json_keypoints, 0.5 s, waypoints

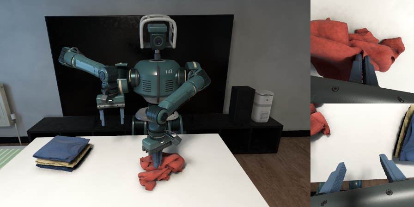R 432 -212 1024, -1 -1 -100, 17 -99 1, 70. L 567 -24 900, 1 -1 -100, 63 -78 1, 4. Base. Camera 1196 -48 1373, -94 3 -33, 3 100 -1
{"right": {"points": [432.6, -211.5, 1144.3, 424.5, -167.8, 1024.0, 439.4, -256.6, 1024.5]}, "left": {"points": [566.3, -23.6, 1020.1, 574.5, -33.5, 900.2, 559.7, -15.0, 900.0]}, "base": [0.0, 0.0, 0.000]}

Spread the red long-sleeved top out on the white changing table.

{"right": {"points": [433.4, -206.5, 1141.3, 424.9, -163.0, 1021.0, 440.7, -251.6, 1021.5]}, "left": {"points": [566.1, -21.2, 1029.6, 573.3, -29.8, 909.7, 560.8, -14.2, 909.5]}, "base": [-0.2, 0.1, 0.000]}
